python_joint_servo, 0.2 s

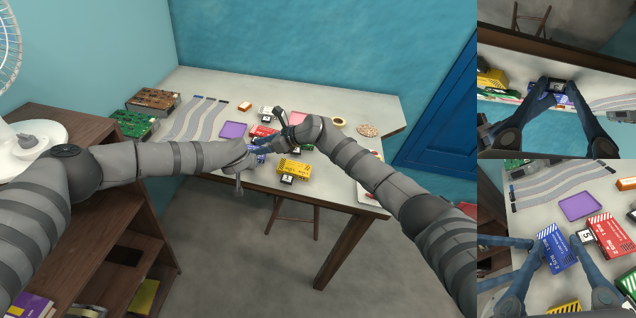R joints 51 27 -51 64 -112 55 -54, 740 -115 843, 46 62 -64, 80 -60 -1, 57. L joints 76 7 -104 73 -156 61 -123, 684 -74 820, 61 -18 -77, 29 96 0, 43. Camera 99 -6 1429, 71 -6 -70, -8 -100 0
right.servo_j([0.896, 0.479, -0.897, 1.123, -1.961, 0.958, -0.943])
right.gripper.move(0.057)
left.servo_j([1.334, 0.120, -1.819, 1.281, -2.716, 1.068, -2.155])
left.gripper.move(0.043)

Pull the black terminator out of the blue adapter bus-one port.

right.servo_j([0.888, 0.470, -0.903, 1.110, -1.976, 0.939, -0.944])
right.gripper.move(0.055)
left.servo_j([1.321, 0.119, -1.817, 1.268, -2.720, 1.051, -2.150])
left.gripper.move(0.033)
